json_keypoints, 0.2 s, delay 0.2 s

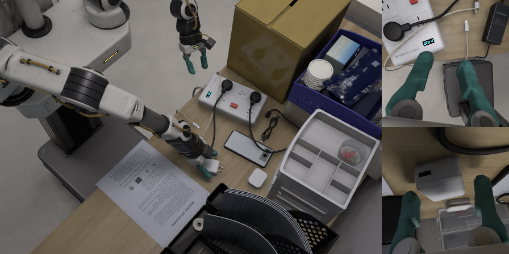R 554 94 35, 49 25 -84, -44 90 2, 64. L 345 272 176, 46 -17 -87, -33 -94 1, 29. Camera 842 -348 1224, -31 37 -88, 75 66 1
{"right": {"points": [496.1, 63.9, 135.7, 572.8, 56.0, 34.6, 535.9, 131.9, 35.9]}, "left": {"points": [290.4, 292.6, 280.8, 337.4, 249.3, 176.3, 353.5, 295.1, 175.9]}}

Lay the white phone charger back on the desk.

{"right": {"points": [462.0, 46.9, 209.8, 538.7, 38.9, 108.6, 501.8, 114.8, 109.8]}, "left": {"points": [290.5, 292.4, 280.7, 337.5, 249.2, 176.2, 353.6, 295.0, 175.8]}}
